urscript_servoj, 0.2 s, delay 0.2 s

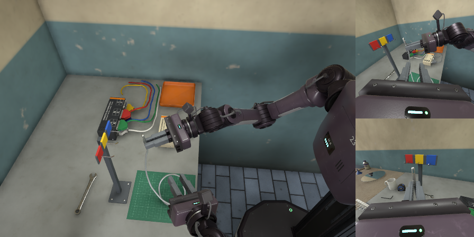R joints 33 15 -28 104 -8 -46 -151, 690 -37 293, 93 33 -15, 34 -94 3, 7. L joints 48 44 -23 97 -61 12 46, 600 96 306, 40 -88 -27, -91 -34 -23, 24. Torso joints 716. Camera 597 432 933, 0 -67 -75, -100 -1 0
servoj([0.5759, 0.2550, -0.4860, 1.8152, -0.1336, -0.7950, -2.6321]) # right
rq_move(239) # right
servoj([0.8357, 0.7696, -0.4086, 1.7016, -1.0600, 0.2130, 0.8013]) # left
rq_move(200) # left
set_torso([0.716])

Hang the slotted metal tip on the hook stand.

servoj([0.8147, 0.2626, -0.7141, 1.7017, 0.1385, -1.1290, -2.5639]) # right
rq_move(255) # right
servoj([0.8352, 0.7699, -0.4084, 1.7024, -1.0596, 0.2132, 0.8012]) # left
